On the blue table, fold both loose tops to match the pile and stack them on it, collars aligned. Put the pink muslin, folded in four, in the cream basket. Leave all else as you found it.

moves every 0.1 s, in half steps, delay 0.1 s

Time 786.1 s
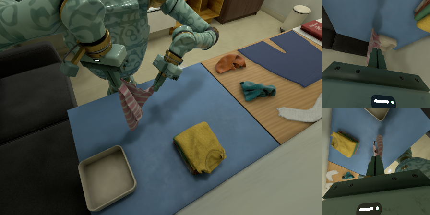C556 R466591331511599505406508533002e390552329 L496625357455579459562495422002e560611432

R492508502501528498500 L527478506511510483500
R492510502500530500500 L525478505511510483500
R492512502500530500500 L524480502511510481500
R494512503500530500500 L524482502513508477500
R495518502498528499500 L524484502512506475500
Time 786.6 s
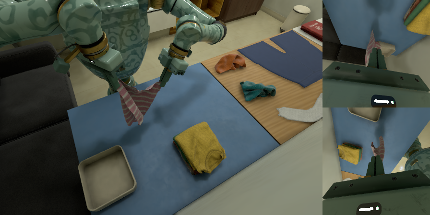C556 R464594332512599502419509557002e386550329 L503619358466589471555494417002e564599424

R495522502497528501500 L525484500511504472500
R494528503497528501500 L525484500511504472500
R495528502498528499500 L525484500511504472500
R495534502498528499500 L525484500511504472500
R495536502497528501500 L523484499511504472500
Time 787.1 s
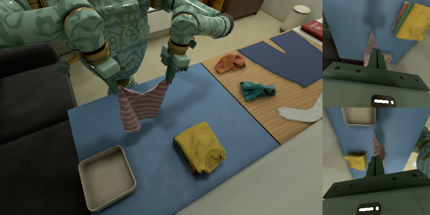C556 R463602332512599497436510576002e384551329 L509615358489598482550490414002e564587415

R495536502497526501500 L520484497512504475500
R496534503498524499500 L518486496511504476500
R497530501498520499500 L515490497508502482500
R497524501498516499500 L513492498506502485500
R497516501497510501500 L507494499504502489500
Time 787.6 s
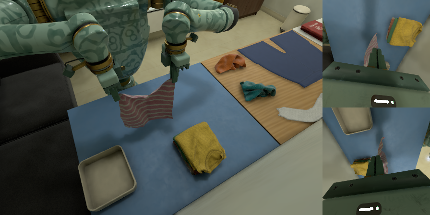C556 R462610332510599492453512588002e384553328 L514612357507599491545489411002e562576408

R499508502500506500500 L503496499
L500498500501500498500
hold
hold
hold
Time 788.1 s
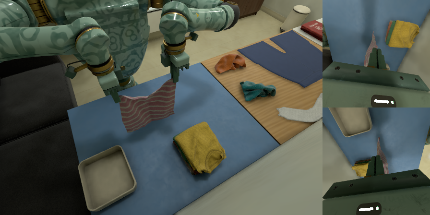C556 R462611332510599492455512589002e384554328 L514612357510599492544488411002e561575407

hold
hold
hold
hold
hold
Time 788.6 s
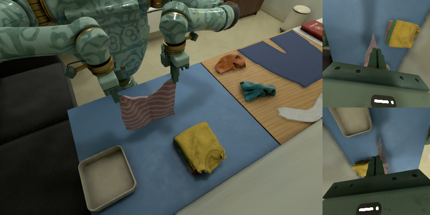C556 R462611332510599492455512589002e384554328 L514612357510599492544488411002e561575407

hold
hold
hold
hold
hold
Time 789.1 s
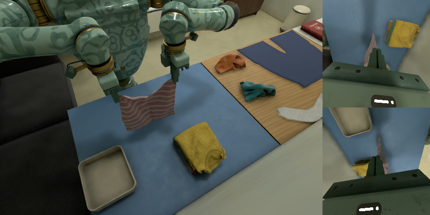C556 R462611332510599492455512589002e384554328 L514612357510599492544488411002e561575407

hold
hold
hold
hold
hold
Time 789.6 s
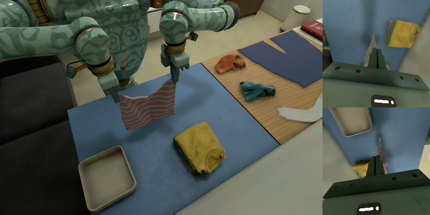C556 R462611332510599492455512589002e384554328 L514612357510599492544488411002e561575407

hold
hold
hold
R502502492 L504502493
R508506482 L509506484e496516495
R516512468 L515510469498500499500e491524491
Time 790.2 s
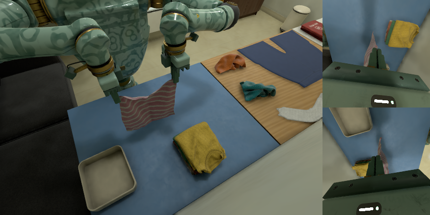C556 R463612330510599492455512589002e385555328 L515612355510599492544488411002e561576407

R522516457497502501500 L520516461
R522520453 L522520455
R521522454 L521522459498500499500
R518524464498500499500 L517522466
R513524473 L512522475497500498500
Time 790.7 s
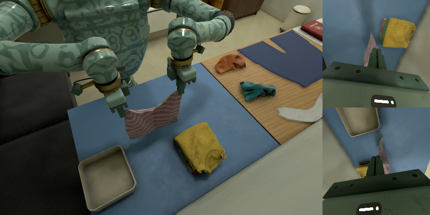C556 R468618319510599491456513589002e391560328 L521618345510599491544488411002e558583403

R507522483 L507522483
R503522490 L504522493
R499522502 L500522504500500500500
R494524515502500501500 L493524517502500501500
R484524532503500502500 L485522531503500502500
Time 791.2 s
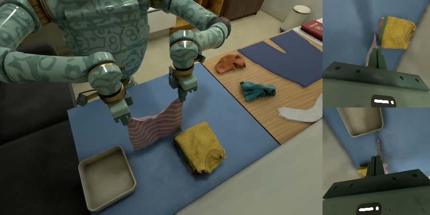C556 R469624317510599491456512589002e391564327 L522624344511599491544487411002e557588404

R478522545505500503500 L478522543505500503500e506514515
R477516546508500502500 L477518546509500505500e507510513
R478514543510500503500 L478514545509500505500e508502511
R478512543510500506500 L479512546511500504500e508498511
R478510545510500506500 L479508546511500504500
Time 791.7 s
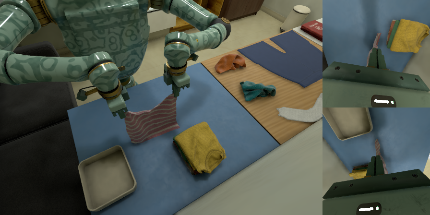C556 R463629329507600498456505589002e388566327 L516629355507600498545495411002e559589408

R478508545510500506500 L479508546510500506500
R478510545510500506500 L478510543510500506500
R479514541509498505500 L478514543510498506500
R480518539509500505500 L480516539510498506500
R481520538510500506500 L480520539509500505500
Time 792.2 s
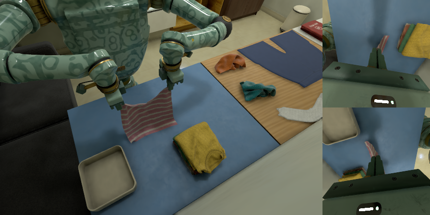C556 R458632340502600506455495589002e385566327 L510632366502600507545505411002e561590410

R481524538511500504500 L481524538510500503500
R481528538510500503500 L481526538510500503500
R480528537509498505500 L480528537510500506500e499526511
R482528536509498505500 L482528536510500506500
R482530536510500506500 L482528536510500506500
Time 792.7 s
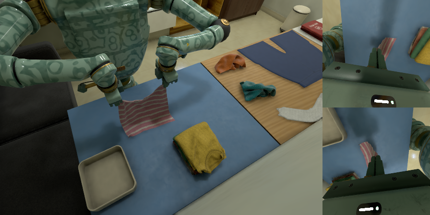C556 R453640350498599515455486588002e384571326 L505640376498599516545515412002e561595413

R483528534510500506500 L482528536509500505500
R481528535510500506500 L482528536509500505500
R482528536510500506500 L482528536510498506500
R483528534511500504500e496532503 L483526534510498506500
R483528534510498503500 L483528534510500506500
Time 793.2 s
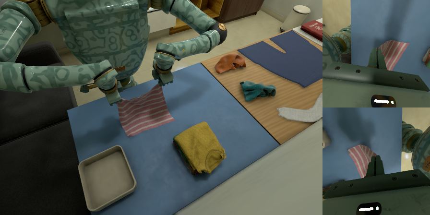C556 R448647359493597525456475586002e384577327 L501647385493597524545525414002e560600416

R482528533509498505500 L483528534511500504500
R482530536510500506500 L483528534510500503500
R483528534510500506500 L482528533509500505500
R482528536509500505500 L481528535509498505500e492530518
R483526534509500505500 L483526534509498505500
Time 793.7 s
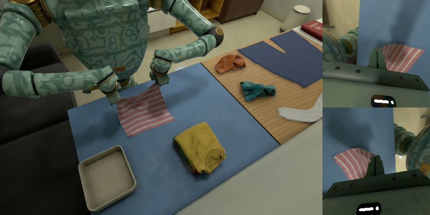C556 R443655368488594533457466583002e384584327 L496655394489594533544534417002e559606420

R484524532510500503500 L484524532509500505500
R485522526508498502500 L487520527507500504500
R489516519 L490514517505500503500
R493508512503500502500 L493508512
hold
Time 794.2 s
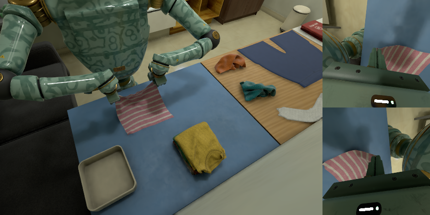C556 R440660374486591538457460581002e383589328 L493660400487591538543540419002e557610423

hold
R500500500
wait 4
R501498498 L501498498
R504496493498500499500 L504498493
R507494488 L508496486
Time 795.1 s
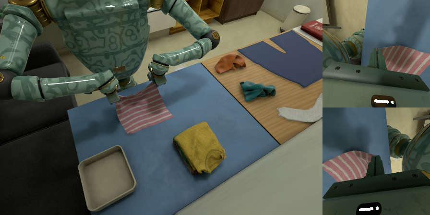C556 R441660374486591538457460581002e383589328 L493660400487591538543540419002e557610422

R510494483 L512494479
R514494476498500499500 L516494472498500499500
R516494472 L517496469
R514496471 L517498469
R514500471 L516500468
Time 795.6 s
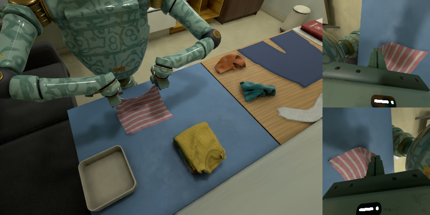C556 R444659367486592537457461581002e384587328 L497659392487592538543540419002e558608420

R515504469 L516504468499500502500
R515504469502500501500 L517506469501500503500
R516506470503500502500 L516508470503498502500e493506492
R516508472503500502500 L516508470e491506488
R514512471503500502500 L516510470503500502500e491506488
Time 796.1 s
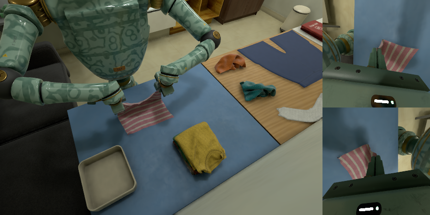C556 R448661359485591539457459580002e388588328 L502661384485591539543542420002e556608417

R513514473505500503500 L516512470505500503500
R512516475505500503500 L515516474505500503500
R512518475505500503500 L513518473505500503500
R513520477506500501500 L512520475505500503500
R512520479508498502500 L514520476506500501500
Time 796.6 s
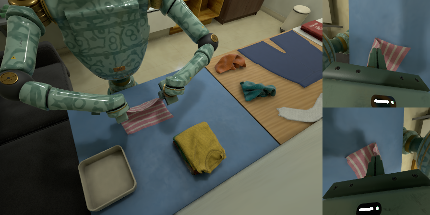C556 R452665352483588544458453578002e393592330 L506665377482588544542548422002e553610413

R511522481507498504500 L513522477508500502500
R509524480507500504500 L512524479507500504500
R508526482507500504500 L511526481505498503500
R510526483507500504500 L511526481505498503500
R509526484507500504500 L511526481507500504500
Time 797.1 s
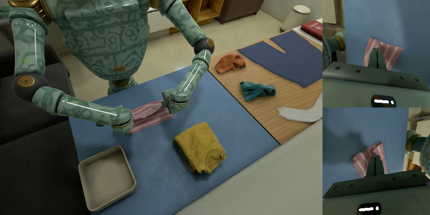C556 R454672347479584550460446574002e400597333 L509672371479584550541554426002e548612408

R508528486507500504500 L510528483507500504500
R505526487505500503500 L508526486505500503500
R504522489505500503500 L509522489505500503500
R504516493 L504516493
R501510498502500501500 L502510497502500501500
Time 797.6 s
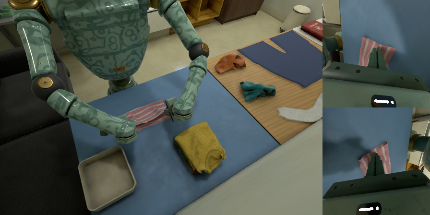C556 R456678344477580555461441570002e408602338 L512678367476580555539560430002e542615404

R500504500
L500500500
hold
hold
hold
R501502498502500501500 L501502498
